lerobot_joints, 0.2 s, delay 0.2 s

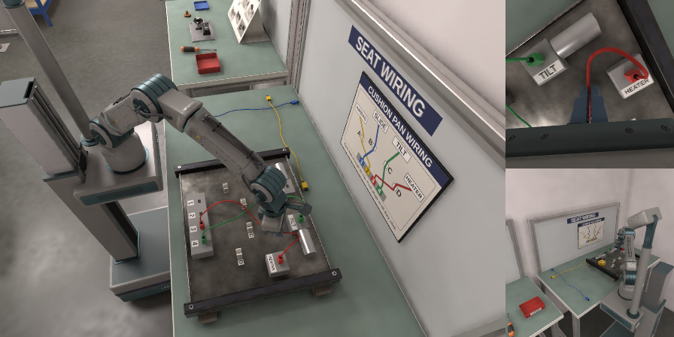R joints 48 45 -1 70 5 55 -21, 509 -496 132, 16 -9 -98, -50 -86 0, 3. Torso joints 522. Base. Camera 324 -874 918, 17 62 -77, 96 -27 0
{"j1.pos": 48.5, "j2.pos": 45.0, "j3.pos": -0.8, "j4.pos": 69.7, "j5.pos": 4.8, "j6.pos": 55.1, "j7.pos": -21.1, "grip.pos": 3, "t1.pos": 521.7, "forward.pos": 0.0, "left.pos": 0.0, "turn_left.pos": 0.0}

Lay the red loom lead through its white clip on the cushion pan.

{"j1.pos": 60.8, "j2.pos": 44.5, "j3.pos": 11.6, "j4.pos": 72.3, "j5.pos": 5.3, "j6.pos": 56.0, "j7.pos": -56.8, "grip.pos": 0, "t1.pos": 521.7, "forward.pos": 0.0, "left.pos": 0.0, "turn_left.pos": 0.0}
